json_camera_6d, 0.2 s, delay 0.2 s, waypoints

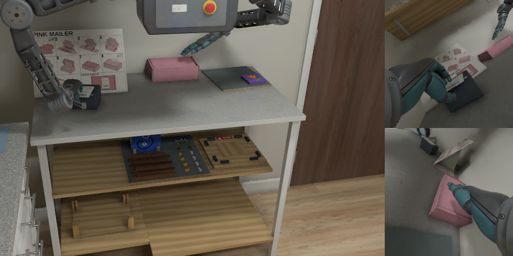R 51 -354 2222, -9 88 46, -99 -4 -10, 30, tips 56 104 74, 27 144 97, 4 154 102, -17 145 97. L -475 -137 1816, -2 29 96, -3 96 -29, 33, tips 15 -23 124, 21 -71 125, 4 -71 125, -13 -72 122. Base. Camera 1732, 4 -88 -47
{"right": {"position": [0.051, -0.354, 2.222], "rotation": [0.073, 0.470, -0.879, -0.994, -0.041, -0.104], "gripper": 0.030, "thumb": [0.056, 0.104, 0.074], "index": [0.027, 0.144, 0.097], "middle": [0.004, 0.154, 0.102], "ring": [-0.017, 0.145, 0.097]}, "left": {"position": [-0.475, -0.137, 1.816], "rotation": [0.999, 0.035, 0.013, -0.030, 0.957, -0.289], "gripper": 0.033, "thumb": [0.015, -0.023, 0.124], "index": [0.021, -0.071, 0.125], "middle": [0.004, -0.071, 0.125], "ring": [-0.013, -0.072, 0.122]}, "base": [0.000, 0.000, 0.000]}

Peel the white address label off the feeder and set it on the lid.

{"right": {"position": [0.051, -0.354, 2.221], "rotation": [0.071, 0.472, -0.879, -0.994, -0.039, -0.102], "gripper": 0.031, "thumb": [0.055, 0.104, 0.074], "index": [0.027, 0.144, 0.097], "middle": [0.004, 0.154, 0.102], "ring": [-0.017, 0.145, 0.097]}, "left": {"position": [-0.476, -0.139, 1.821], "rotation": [0.999, 0.035, 0.014, -0.029, 0.956, -0.293], "gripper": 0.027, "thumb": [0.015, -0.029, 0.124], "index": [0.021, -0.066, 0.125], "middle": [0.004, -0.066, 0.125], "ring": [-0.013, -0.067, 0.122]}, "base": [0.000, 0.000, 0.000]}
